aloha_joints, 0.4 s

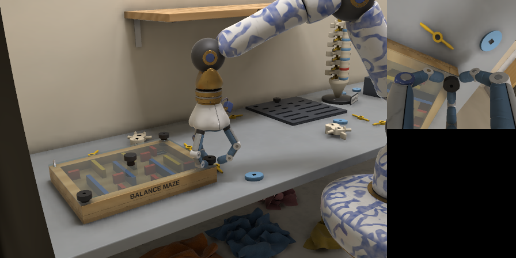R joints -56 23 7 93 -3 64 -112, 288 416 48, 0 1 -100, -100 8 1, 33, tips 0 -24 133, 21 12 132, -21 12 133. Torso joints 373. Base. Camera -462 912 433, 81 -49 -32, -53 -85 -3
[-0.971, 0.408, 0.125, 1.619, -0.048, 1.115, -1.960, 0.23, 0.000, -0.024, 0.133, 0.021, 0.012, 0.132, -0.021, 0.012, 0.133, 0.373, 0.000, 0.000, 0.000]

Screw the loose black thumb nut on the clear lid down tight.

[-0.904, 0.413, 0.213, 1.617, -0.086, 1.117, -2.342, 0.11, 0.000, -0.015, 0.129, 0.010, 0.006, 0.126, -0.010, 0.006, 0.126, 0.373, 0.000, 0.000, 0.000]
